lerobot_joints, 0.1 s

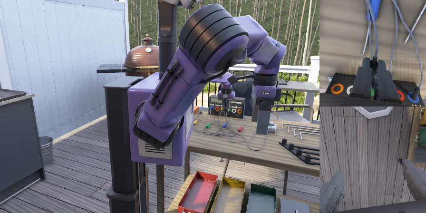R joints 151 33 61 119 -13 -94 96, 350 -80 299, 0 0 -100, 0 100 0, 94. L joints 88 114 85 91 -72 -91 81, 284 721 90, 5 19 -98, -97 24 0, 12. Torso joints 768. Base. Camera 219 -807 563, -23 93 -29, 97 24 -1
{"right_j1.pos": 151.0, "right_j2.pos": 32.7, "right_j3.pos": 61.5, "right_j4.pos": 119.2, "right_j5.pos": -13.4, "right_j6.pos": -93.9, "right_j7.pos": 96.2, "right_grip.pos": 100, "left_j1.pos": 88.1, "left_j2.pos": 114.0, "left_j3.pos": 84.9, "left_j4.pos": 91.0, "left_j5.pos": -71.7, "left_j6.pos": -90.9, "left_j7.pos": 81.3, "left_grip.pos": 12, "t1.pos": 767.8, "forward.pos": 0.0, "left.pos": 0.0, "turn_left.pos": 0.0}

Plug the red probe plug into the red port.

{"right_j1.pos": 151.0, "right_j2.pos": 32.7, "right_j3.pos": 61.5, "right_j4.pos": 119.2, "right_j5.pos": -13.4, "right_j6.pos": -93.9, "right_j7.pos": 96.2, "right_grip.pos": 100, "left_j1.pos": 89.4, "left_j2.pos": 116.9, "left_j3.pos": 84.2, "left_j4.pos": 83.1, "left_j5.pos": -70.6, "left_j6.pos": -89.9, "left_j7.pos": 71.9, "left_grip.pos": 0, "t1.pos": 767.8, "forward.pos": 0.0, "left.pos": 0.0, "turn_left.pos": 0.0}
